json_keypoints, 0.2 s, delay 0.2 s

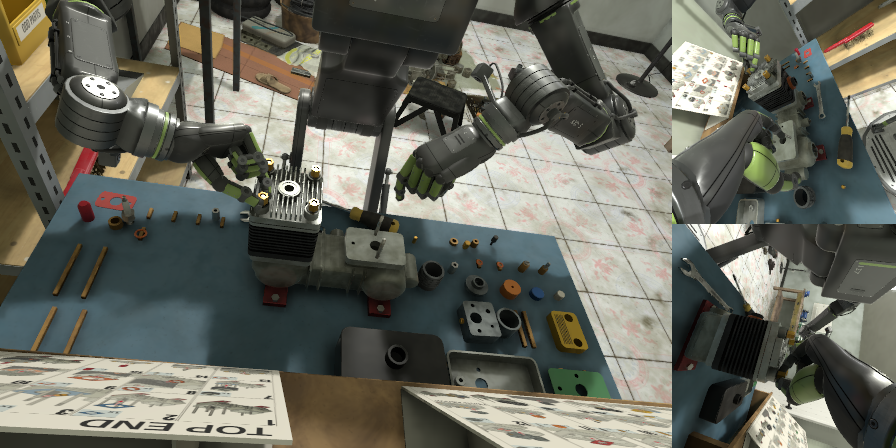R 466 -186 217, 42 73 -54, -85 53 5, 0, tips 13 39 123, 16 59 123, 7 45 62, -10 43 56, -22 42 51. L 371 72 182, 0 0 -100, -31 95 0, 39, tips 15 -10 124, 15 -84 125, 7 -43 74, -10 -40 66, -21 -39 60. Base. Camera 892 -154 662, -66 13 -74, -1 98 18
{"right": {"points": [414.8, -273.3, 282.2, 474.0, -191.4, 216.8, 457.1, -180.8, 217.8], "thumb": [12.9, 38.6, 122.6], "index": [16.3, 59.4, 122.7], "middle": [6.8, 45.2, 62.5], "ring": [-9.9, 42.7, 55.9], "little": [-22.0, 41.7, 50.6]}, "left": {"points": [371.2, 71.6, 301.9, 361.4, 99.9, 182.0, 379.9, 43.6, 181.8], "thumb": [14.8, -9.6, 124.1], "index": [15.1, -84.3, 125.2], "middle": [6.6, -43.4, 74.4], "ring": [-9.8, -40.1, 66.1], "little": [-21.2, -39.3, 59.8]}, "base": [0.0, 0.0, 0.000]}

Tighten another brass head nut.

{"right": {"points": [413.3, -269.7, 281.1, 473.8, -188.6, 215.6, 455.1, -176.7, 216.8], "thumb": [12.4, 35.3, 122.5], "index": [16.2, 62.5, 122.7], "middle": [6.8, 45.3, 62.4], "ring": [-10.1, 42.1, 55.7], "little": [-21.7, 41.7, 50.5]}, "left": {"points": [371.0, 72.1, 301.9, 361.1, 100.3, 182.0, 379.6, 44.0, 181.9], "thumb": [14.8, -8.8, 124.8], "index": [15.2, -84.5, 125.2], "middle": [6.6, -43.3, 73.6], "ring": [-9.9, -40.1, 65.2], "little": [-21.1, -39.3, 59.8]}, "base": [0.1, 0.2, 0.000]}
